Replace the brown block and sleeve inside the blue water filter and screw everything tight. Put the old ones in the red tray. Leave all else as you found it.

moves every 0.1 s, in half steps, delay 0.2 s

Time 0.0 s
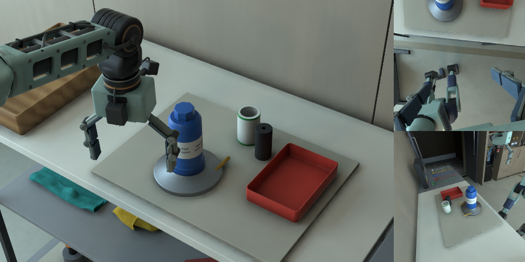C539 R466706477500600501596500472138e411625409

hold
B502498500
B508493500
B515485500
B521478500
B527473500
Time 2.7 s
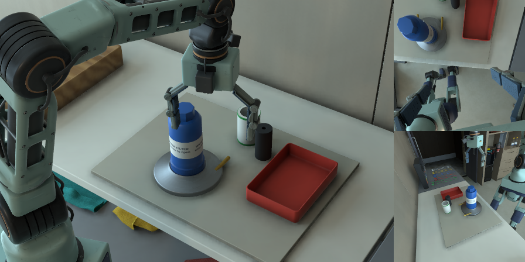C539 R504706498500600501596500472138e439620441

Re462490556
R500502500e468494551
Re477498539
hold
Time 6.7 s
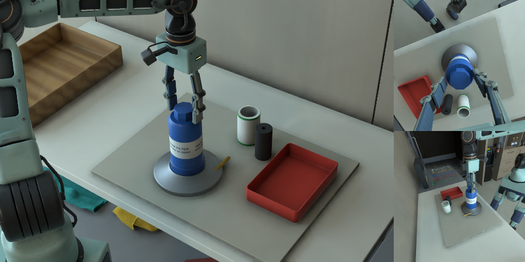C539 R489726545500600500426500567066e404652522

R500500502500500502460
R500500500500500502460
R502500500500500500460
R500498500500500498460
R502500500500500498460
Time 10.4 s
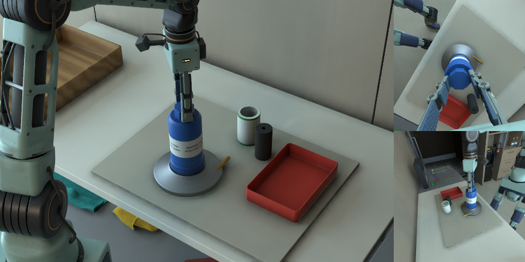C539 R489725546500600500459500591046e434624484

R500498498500476500500
R500498498500478502500e510500494
R500498498500478502500e529498481
R500498498500476502500e543498468
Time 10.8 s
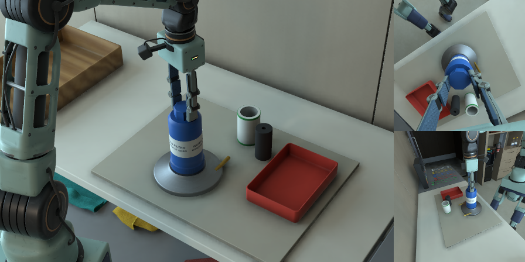C539 R489725546500600500437500577046e436624483

R500498498500476502500e549500464
R500498498500476502500e553504464
R500496498500480502500e547504466
R500496498500490502500
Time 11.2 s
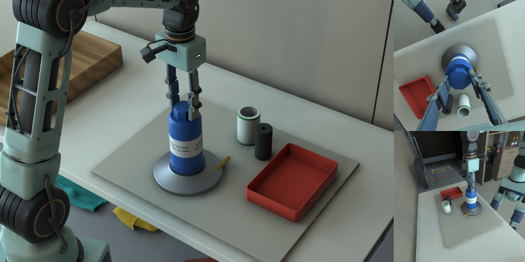C539 R489725546500600500424500564046e446624476

hold
hold
R500500498500500500500
hold
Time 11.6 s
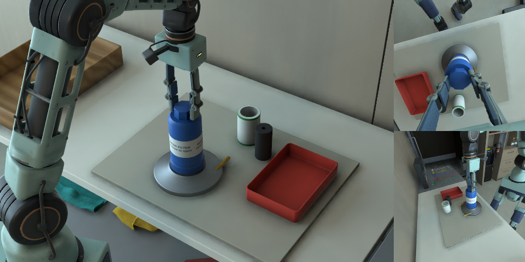C539 R489725546500600500419500558046e449625474

hold
hold
R500500500500500500500
hold
hold
hold
R500500500500500500513
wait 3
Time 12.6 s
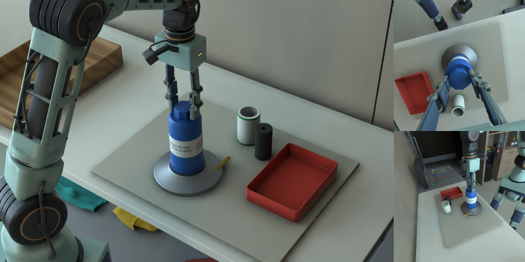C539 R489725546500600500419500558051e449625474

R500500500500504500500
R500498498500542500500
R498496498500588500500
R498496500500612500500
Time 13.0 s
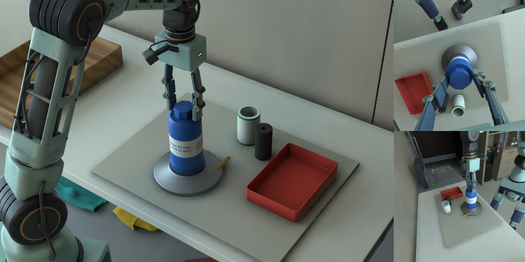C539 R489725546500600500422500562060e448625474

R500498500498618500500
R502500500498616500500
R500500500498618500500
R498500500498616498500
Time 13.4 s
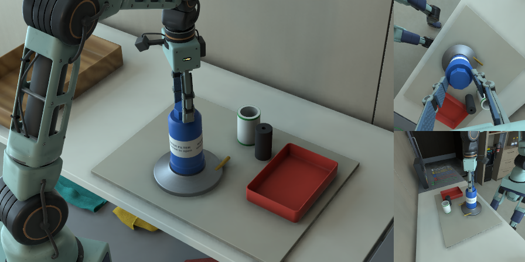C539 R489725545500600500494500600060e446624476

R500500500498616498500
R500500500498618500500
R500500500498616500500
R500500500498618498500
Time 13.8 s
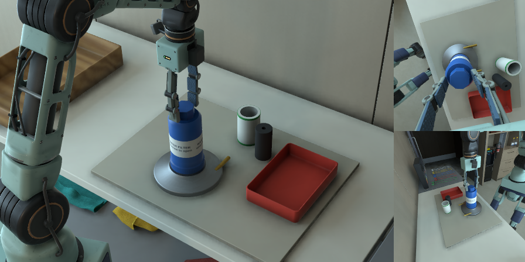C539 R489725546500600500567500574060e444624477

R500500500498618498500
R500500500498618500500
R500500500498618500500
R500500500498616498500
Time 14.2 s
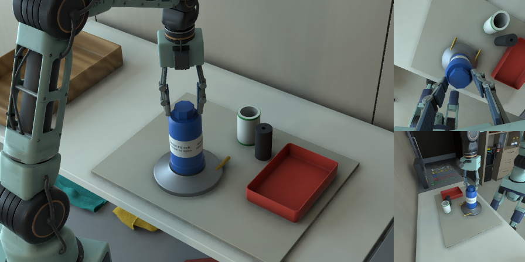C539 R489725546500600500599500483060e441624479

R500500500498616498500
R500500500500618498500
R500500500500616498500
R500500500498616500500
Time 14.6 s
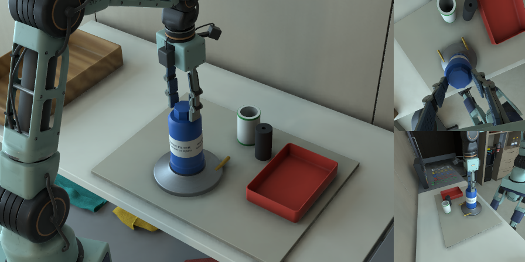C539 R489725545500600500548500413060e439624480

R500500500498618500500
R500500500498618498500
R500500500498618498500
R500500500500618500500
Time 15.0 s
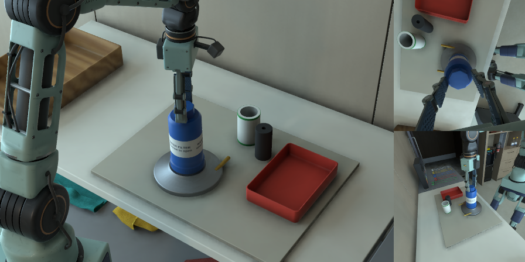C539 R489725546500600500472499404060e438624482

R500500500500618498500
R500500500498616498500
R500500500498616500500e496502506
R500502500498616500500
